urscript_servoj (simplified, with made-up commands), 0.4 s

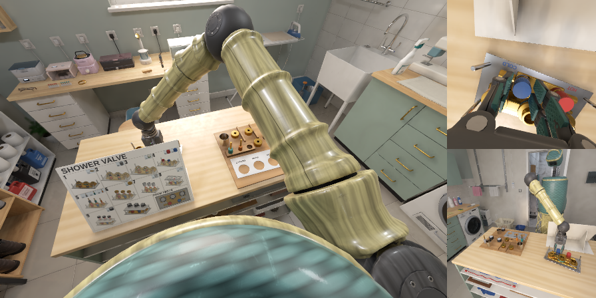R joints 111 -4 40 86 -55 -46 72, 736 146 923, -1 -1 -100, 12 99 -1, 41. Torso joints 772. Base. Head -16 50. Camera 125 -22 1615, 61 -17 -77, -27 -96 0
servoj([1.9385, -0.0733, 0.6967, 1.5048, -0.9599, -0.7990, 1.2608])
rq_move(161)
set_torso([0.772])
set_base([0.000, 0.000, 0.0000])
set_head([-0.2771, 0.8771])

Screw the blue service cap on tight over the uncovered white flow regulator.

servoj([1.8717, -0.0001, 0.8077, 1.5073, -1.1188, -0.8878, 0.4944])
set_torso([0.771])
set_base([0.000, 0.000, 0.0003])
